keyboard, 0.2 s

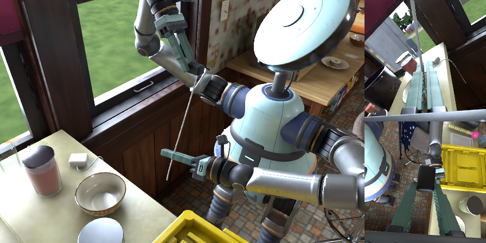R 29 382 732, 42 76 -48, -58 -18 -79, 29. L -29 612 639, -88 9 47, 45 53 72, 3. Camera 792, 2 61 79, 100 -3 0

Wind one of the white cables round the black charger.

R> d3 f7 s9 q2 j1 x29 L> a25 r28 s46 k10 q4 j7 z3
